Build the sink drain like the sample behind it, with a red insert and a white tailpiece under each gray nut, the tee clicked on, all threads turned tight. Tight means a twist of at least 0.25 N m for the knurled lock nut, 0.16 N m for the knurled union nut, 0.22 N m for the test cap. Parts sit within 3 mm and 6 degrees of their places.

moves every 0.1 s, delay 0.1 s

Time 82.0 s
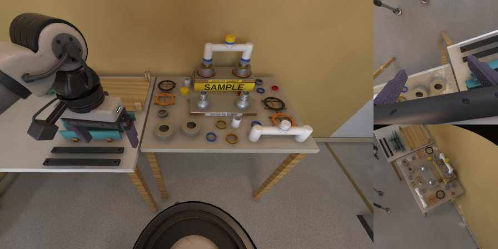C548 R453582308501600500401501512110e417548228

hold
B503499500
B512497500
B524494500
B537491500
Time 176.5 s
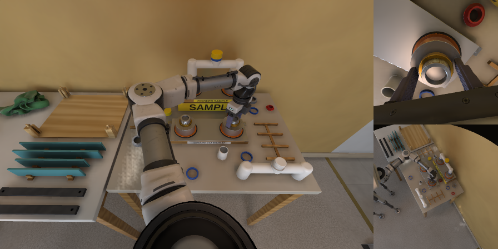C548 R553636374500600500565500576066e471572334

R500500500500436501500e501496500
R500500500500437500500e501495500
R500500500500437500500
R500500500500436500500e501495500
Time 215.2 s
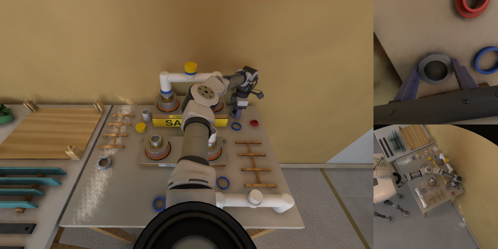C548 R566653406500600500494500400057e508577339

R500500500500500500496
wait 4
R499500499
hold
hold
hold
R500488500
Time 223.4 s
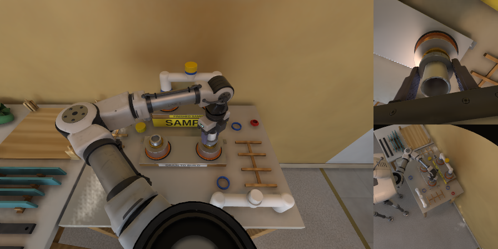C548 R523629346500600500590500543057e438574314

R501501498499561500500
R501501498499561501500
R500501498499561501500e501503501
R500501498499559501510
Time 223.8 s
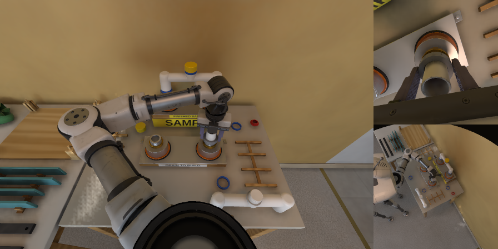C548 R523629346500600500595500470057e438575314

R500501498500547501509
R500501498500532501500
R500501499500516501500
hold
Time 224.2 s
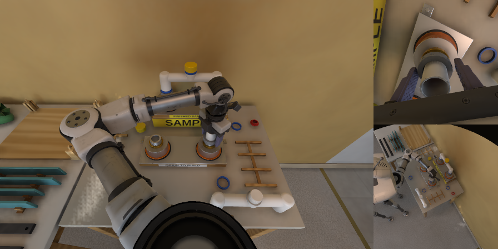C548 R523630345500600500557500418066e438577314

R500500500500501500500
hold
hold
hold
R500500501500475500500e500494500
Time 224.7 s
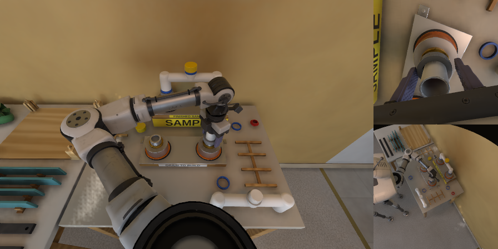C548 R523630345500600500552500415066e438577314

R500500501500450500500
R500499500500437499500e501495500
R500499499500437499500
R499500500500436500500e499494499
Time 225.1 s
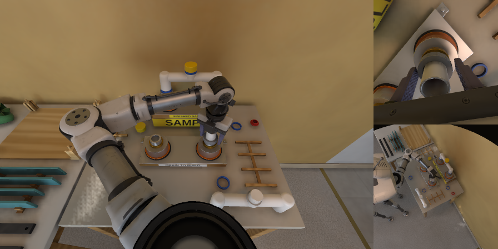C548 R523630345500600500589500455066e438575314

R500501500500436500500
R500500500500436500500
R500499500500437500500e500494500
R500500500501437500500
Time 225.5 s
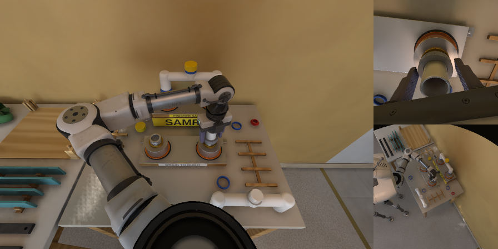C548 R523629345500600500591500542066e438573314

R500500500501437500500e501492500
R500501500500436499500
R500500500500436499500e500493499
R500500500500436500500
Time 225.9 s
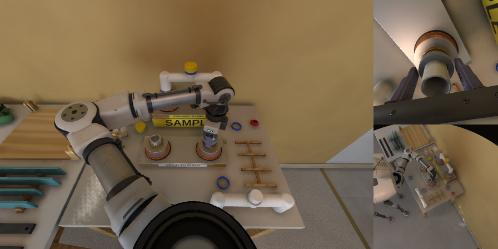C548 R523630345500600500524500597066e438572313

R500500500500437500500e501492500
R500500500500437500500
R500500500500437500500e499492499
R501500500500436499500
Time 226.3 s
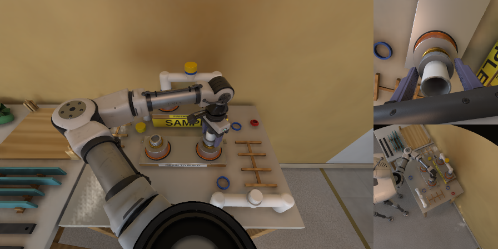C548 R523630345500600500431500572066e438568313

R500500500501436500500e500491499
R500500500500436500500
R500500500500437500500e500490499
R500500500500437499500
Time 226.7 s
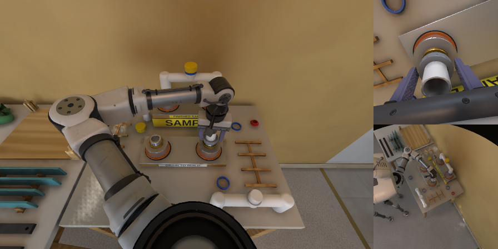C548 R523630345500600500400500501066e438566313

R500500499500439500485e501490499
R500500499500452500500
R500500500500473500500
R500500500500509500500
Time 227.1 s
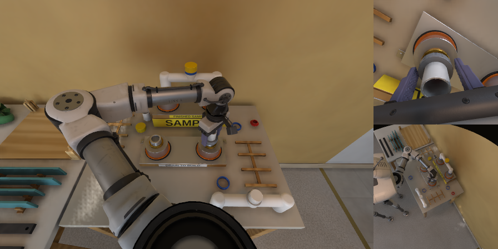C548 R523630345500600500430500428062e439563313

R499500500500542500500e499505500
R499500500500560500500
R500500501500564500500
R500500501500564500500e500508501
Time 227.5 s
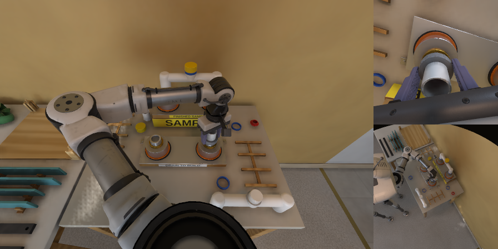C548 R523630345500600500407500462057e438565313

R500500501500564500500
R501500501500564500500
R501500501500563500500e500507501
R501500501500563500500
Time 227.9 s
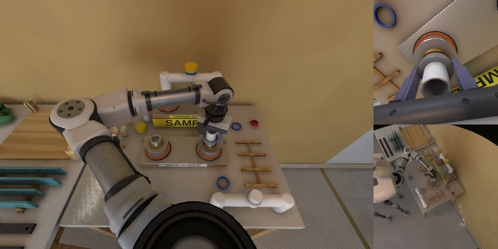C548 R523630345500600500413500549057e438569313

R502500501500564501500e501504502
R502500500500564501500
R502500500500564500500e501503501
R502500499500564500500
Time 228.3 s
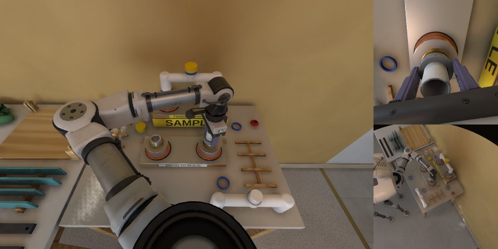C548 R522630345499600500495500600057e438571313

R503500499500564500500
R503500499499564500500e499507501
R502500498499564500500
R502500498499564500500e499504500
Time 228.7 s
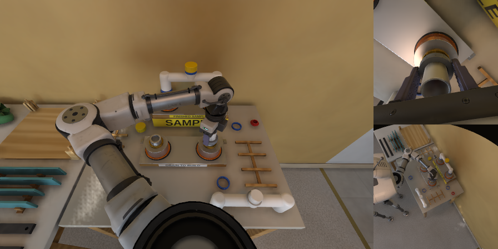C548 R523630346500600500567500574057e438573313

R502500497499564500500
R501500497499564501500e501502501
R501500497499564501500
R501500497499564501500
